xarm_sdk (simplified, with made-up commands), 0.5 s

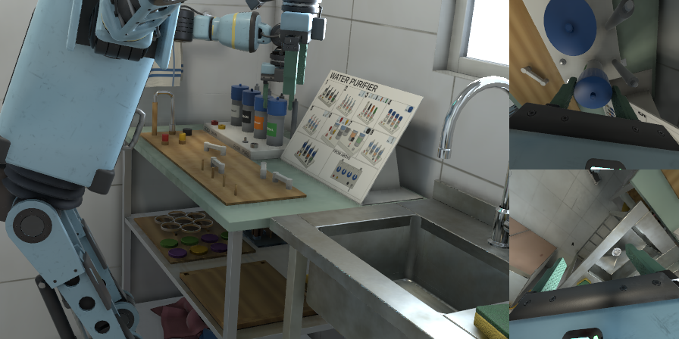R 334 -371 353, -1 0 -100, 42 91 0, 110. L 545 421 152, 0 1 -100, 95 -30 0, 63. Base. Camera -36 -1508 543, 25 93 -28, 97 -24 6
right.set_servo_cartesian([333.6, -370.8, 352.9, -179.9, -0.3, 155.0])
right.set_gripper_position(850)
left.set_servo_cartesian([545.3, 421.2, 151.6, -179.7, -0.3, 72.3])
left.set_gripper_position(486)
base.move(0.0, 0.0, 0.0)

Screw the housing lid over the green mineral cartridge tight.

right.set_servo_cartesian([333.7, -370.8, 352.8, -179.9, -0.3, 155.0])
left.set_servo_cartesian([545.3, 422.0, 151.5, -179.7, -0.3, 67.1])
left.set_gripper_position(360)
